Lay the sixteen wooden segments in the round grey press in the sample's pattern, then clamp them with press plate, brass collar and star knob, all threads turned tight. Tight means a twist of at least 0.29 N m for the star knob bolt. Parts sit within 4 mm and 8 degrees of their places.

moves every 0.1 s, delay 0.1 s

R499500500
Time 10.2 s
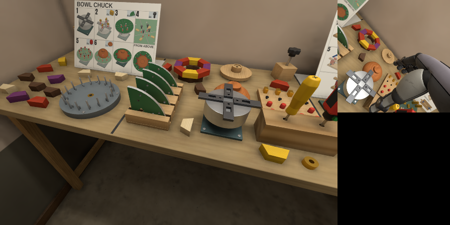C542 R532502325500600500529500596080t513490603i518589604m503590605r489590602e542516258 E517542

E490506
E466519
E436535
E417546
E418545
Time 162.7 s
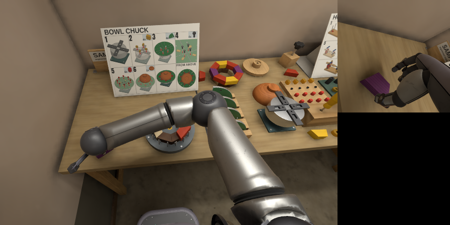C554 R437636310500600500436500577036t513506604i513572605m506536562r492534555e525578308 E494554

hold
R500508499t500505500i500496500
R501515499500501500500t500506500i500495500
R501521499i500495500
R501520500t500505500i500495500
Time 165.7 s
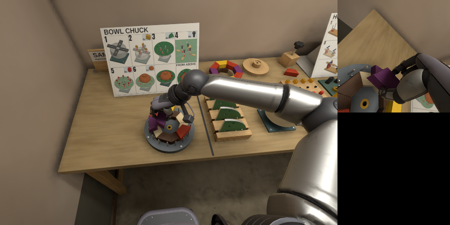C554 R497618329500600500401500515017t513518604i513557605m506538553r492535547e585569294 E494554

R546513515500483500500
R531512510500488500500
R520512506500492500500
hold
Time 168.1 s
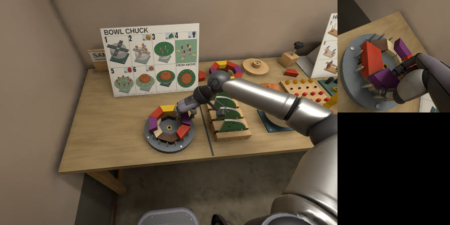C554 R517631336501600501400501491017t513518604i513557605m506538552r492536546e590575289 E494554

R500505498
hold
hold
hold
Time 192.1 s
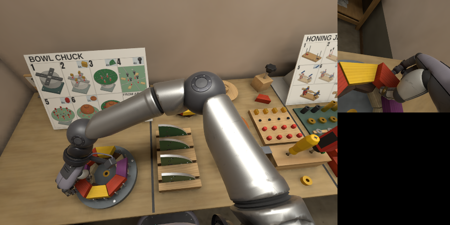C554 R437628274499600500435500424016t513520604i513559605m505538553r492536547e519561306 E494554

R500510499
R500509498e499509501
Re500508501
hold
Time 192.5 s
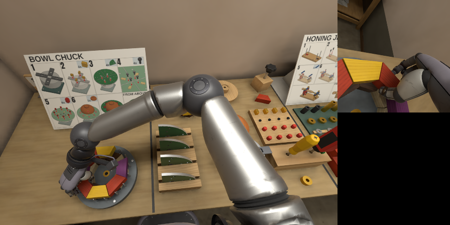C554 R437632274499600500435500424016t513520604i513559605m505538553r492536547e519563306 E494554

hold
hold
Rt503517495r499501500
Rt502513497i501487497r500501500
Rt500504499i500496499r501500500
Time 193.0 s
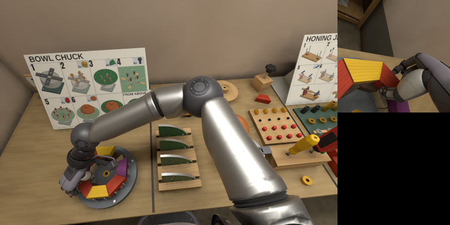C554 R437632274499600500435500424016t513520604i513559605m505538553r492536547e519565307 E494554

R499499500t499499500i500501500r501499500
R499498500t500498500i501502500r500499500
R499496500t500497500i501503500
R500490499t500496500i500504500
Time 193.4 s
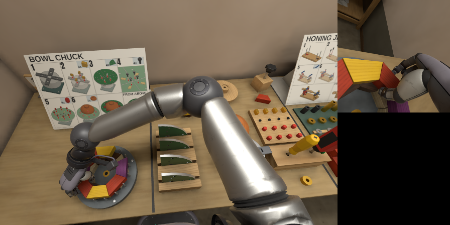C554 R437632274499600500435500424019t513518605i513561605m505538553r492536547e519565307 E494554

R502482500500501500500t500488500i500511500m500499504r500499504
R514476507500506500500m500499506r500498505
R528474516500513500500i500507500m500499506r500499506
R545472525500520500500t500497500m500500505r500500504
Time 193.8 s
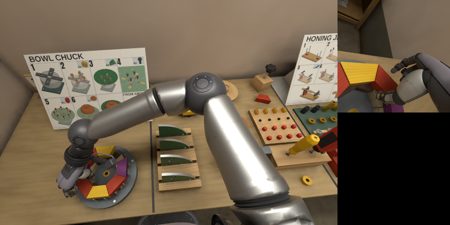C554 R438627275499600500434500425032t513509605i513570605m505536556r492534550e521561307 E494554

R557471532500525500500m500500504r500500503
R563471535499528499500
R565472535499529499500
R565473535499529499500e578475475
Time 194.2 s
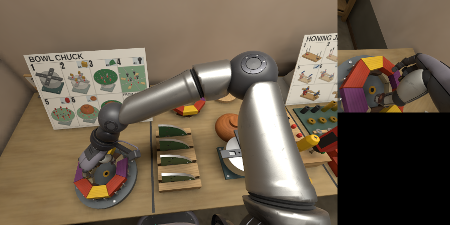C554 R455617285499600501416500445036t513505605i513573605m505536562r492534555e542549306 E494554

R565474536500529500500e577482468
R566479537500529499500e573491464
R567485538500529499500e568496459
R568491538500530499500e562503457
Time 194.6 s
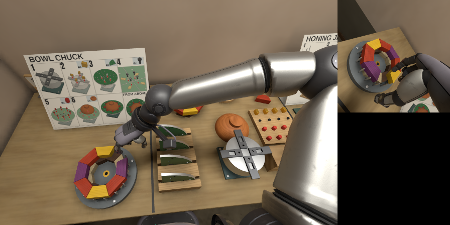C554 R477609298499600500403499477036t513505605i513573605m505536562r492534555e569541297 E494554

R568496539500530499500
R568500539500530499500
R568503539500530499500
R569507539500530499500
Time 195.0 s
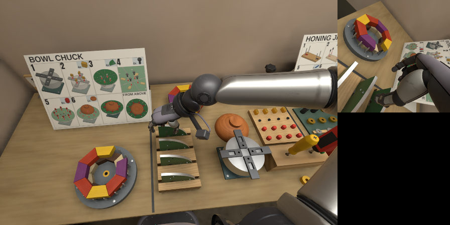C554 R500607311499600500401499512036t513505605i513573605m505536562r492534555e589544282 E494554

R569511539500530498500e532529464
R569514539500530498500e527533468
R569515540500530498500
R569515540500531499500
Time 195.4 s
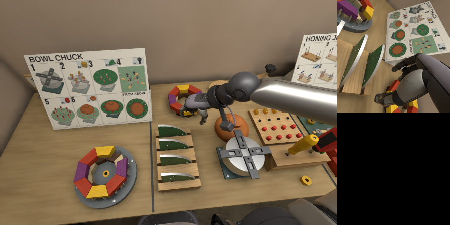C554 R523610324499600500411499545036t513505605i513573605m505536562r492534555e601553269 E494554

R569515540500531499500
R569515539500530498500
R569516539500530498500
R570516539500530498500
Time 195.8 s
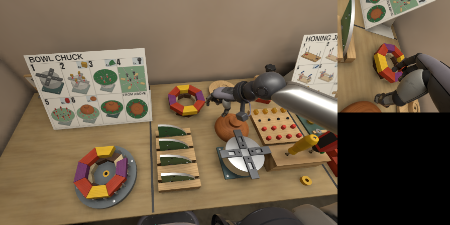C554 R546615337499600500432499574036t513505605i513573605m505536562r492534555e606562262 E494554

R570517540500531498500
R570518539500530498500
R569518539500530498500
R569519539500530499500
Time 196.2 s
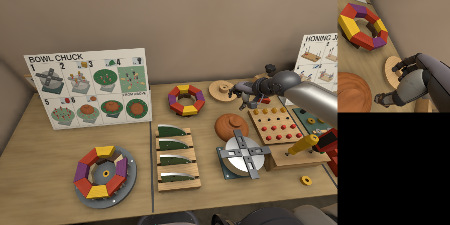C554 R569620351499600500462500592036t513505605i513573605m505536562r492534555e606563262 E494554

R569519539500530499500e486489529
R569520539500530498500e483495535
R567521538500529498500
R558519534501526498500
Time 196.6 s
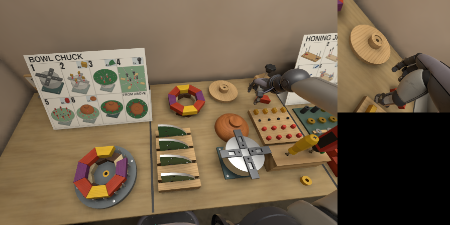C554 R592627364499600499496501600036t513505605i513573605m505536562r492534555e602559270 E494554

R548517528501522498500
R534514520501516498500
R523511513501510499500
R512507507500505499500
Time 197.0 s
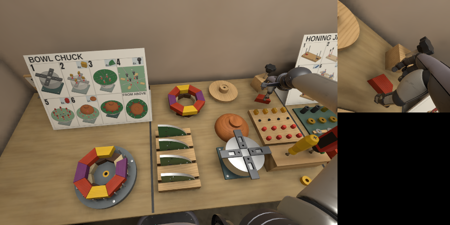C554 R610634374499600499523501597036t513505605i513573605m505536562r492534555e595562282 E494554

hold
R500500501500501499500
hold
hold
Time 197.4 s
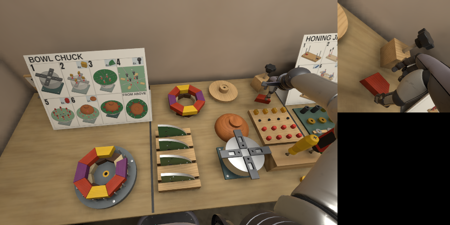C554 R613636376500600499528501596036t513505605i513573605m505536562r492534555e593564285 E494554

hold
R500507498t500503500i500496500
R501515497t500504500i500495500
R501520497
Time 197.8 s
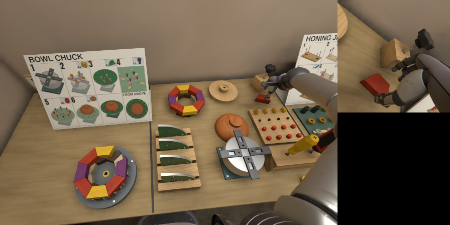C554 R613636376500600500528500596035t513506605i513572605m505536562r492534555e593564285 E494554

R500520498t500504500i500495500
R499514498i499495500
R499508499t499504500i499495500
Rt500504500i500495500
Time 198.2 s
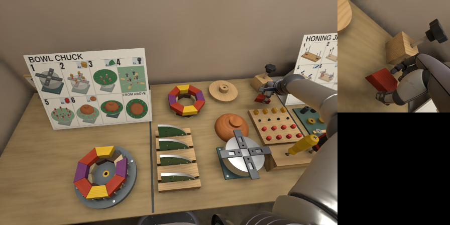C554 R613643375500600499528501596028t513511605i513565605m505536562r492534555e592568286 E494554

Rt500504500i500495500
Rt500504500i500495500
Rt500505500i500495500
Rt500505500i500494500
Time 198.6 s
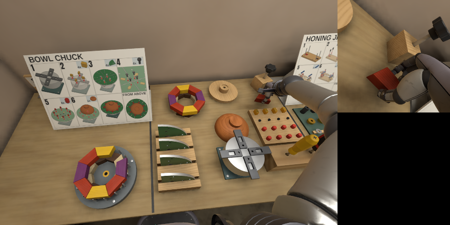C554 R613644375500600500528500596020t513515605i513560605m505536562r492534555e592568287 E494554

R499498499t500501500i500498500
R499492499t500507499i501492498m500500499
R496484497501499500500t501514497i502486496m500500497r500500498
R485475492501493500500t501518495i502483494
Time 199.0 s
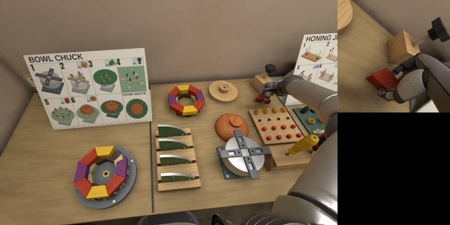C554 R613643375500600500528500596017t513517605i513557605m505536562r492534555e592568287 E494554

R471470485500486500500i502484495m500500497r500500497
R454466477500477500500t502519495i503482494m500500497e522483466
R442465472500472500500r500500498e523489462
R434467468500468500500m500500497r500500498e522497461
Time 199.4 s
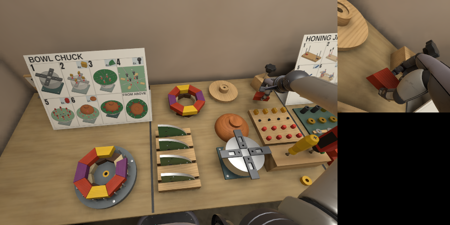C554 R603633370500600500511500599016t513518604i513556605m505536558r492534552e597561280 E494554

R430470467500466500500e517501468
R429474466499465500500m500500497r500500498e513505474
R428476466499464500500e509506481
R428478465499464500500m500501498r500501498
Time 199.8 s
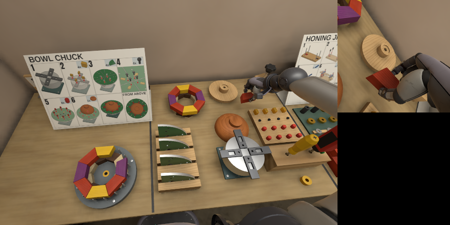C554 R580623359501600500472500596016t513518604i513556605m505536554r492534550e603560268 E494554

R427479465500464500500
R427481465499464500500
R427482465499464500500
R427483465499464500500r499501499
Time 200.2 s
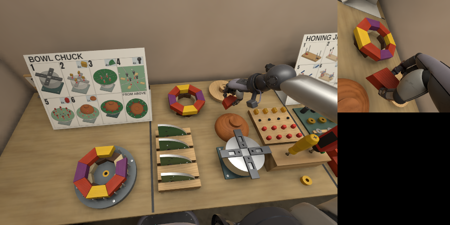C554 R556616348501600501435500576017t513518604i513556605m505537553r492535548e605561265 E494554

R427483465499464500500
R427484465499464500500
R427484465499464500500e480483529
R426485465499464501500e476483532
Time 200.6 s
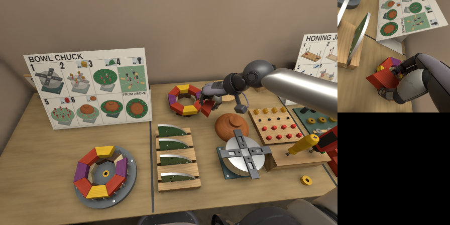C554 R532611336502600501410501543017t513518604i513556605m505537553r491536547e601554271 E494554

R426486465499464501500
R426488464499464501500
R425490464499464500500
R425494464499464500500
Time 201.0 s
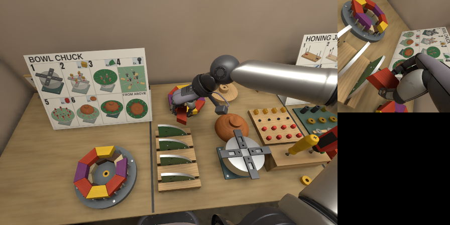C554 R508606324502600501400502503017t513518604i513556605m505537553r491536547e591548282 E494554

R425500465499464500500
R426510465499464501500e439506543
R429520466499465501500e435516541
R431530467499466501500
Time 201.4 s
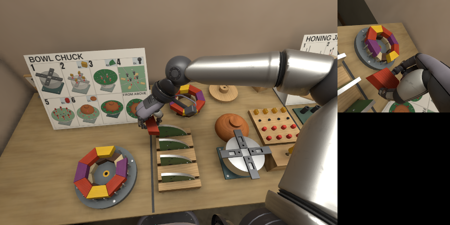C554 R484607313502600501408502462017t513518604i513556605m505537553r491536547e573545296 E494554

R435536469500468501500
R444535472500472501500
R454531477500477501500
R468524484500484501500
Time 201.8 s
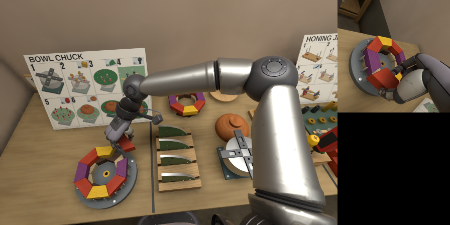C554 R463619303502600501428502431017t513518604i513556605m505537553r491536547e550553307 E494554

R479518489500489501500
R489511494
hold
hold
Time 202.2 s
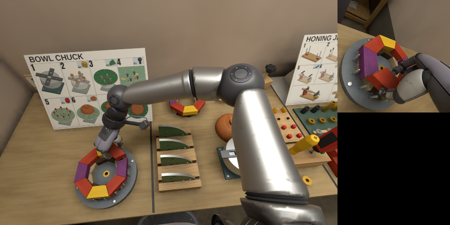C554 R456625299501600501437501422017t513518604i513556605m505537553r491536547e538559309 E494554

hold
R500499499
hold
hold
R501499499
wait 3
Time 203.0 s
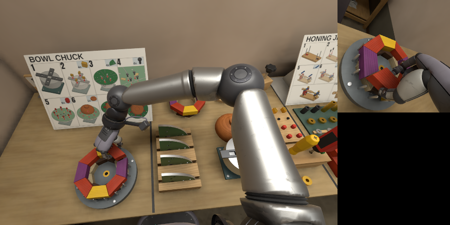C554 R456625299501600501437501422017t513518604i513556605m505537553r491536547e538559309 E494554

hold
R500501500499500499500
R500503500
R499506500
R499507499
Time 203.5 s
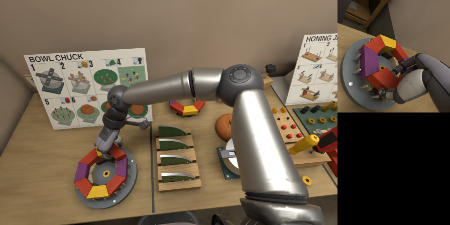C554 R456626299501600500437501422017t513518604i513556605m505537553r491536547e538559309 E494554

R498508498
R498508497
R499509497
R499510498
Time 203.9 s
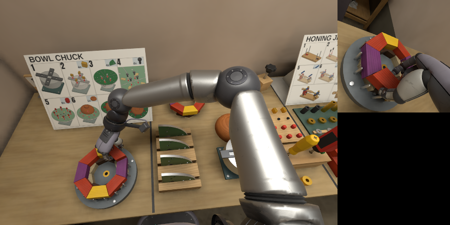C554 R456629299501600500437501422017t513518604i513556605m505537553r491536547e537560309 E494554

R500510499
R500508500
R500505500
hold
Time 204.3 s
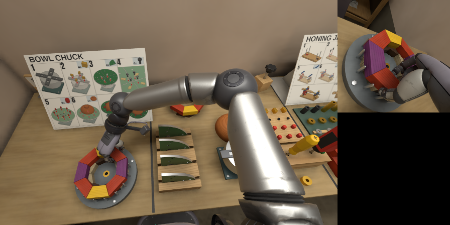C554 R456632299501600500437501422017t513518604i513556605m505537553r491536547e536562309 E494554

Rt503519496i502483495r500501500
hold
hold
hold
